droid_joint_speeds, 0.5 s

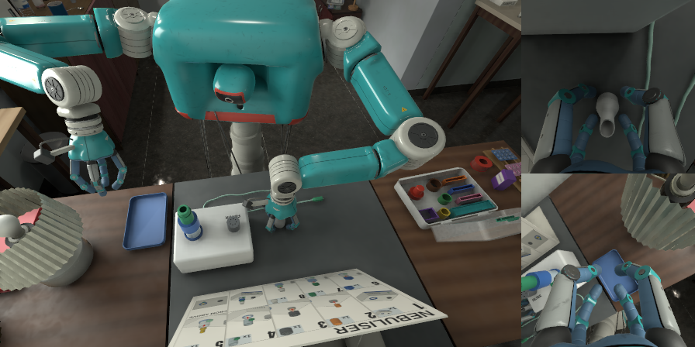R joints 81 77 -69 131 76 -78 -131, 437 -260 217, 42 2 -91, -82 -42 -39, 29, tips 0 -21 123, 22 0 123, 0 21 123, -22 0 123. L joints 66 43 -76 110 -109 83 -41, 387 141 20, 0 1 -100, -53 -84 -1, 49, tips 0 31 123, 31 0 123, 0 -31 123, -31 0 123. Torso joints 435. Base. Camera 738 112 696, -60 -4 -80, -8 100 0

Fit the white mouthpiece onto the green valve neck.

[0.00, 0.00, 0.00, 0.00, 0.00, 0.00, 0.00, 0.77, 0.000, 0.000, 0.000, 0.000, 0.000, 0.000, 0.000, 0.000, 0.000, 0.000, 0.000, 0.000, 0.00, 0.01, 0.00, 0.00, 0.00, 0.00, -0.01, 0.81, 0.000, -0.028, 0.000, -0.027, 0.000, 0.000, 0.000, 0.026, 0.000, 0.027, 0.000, 0.000, 0.000, 0.000, 0.000, 0.000]
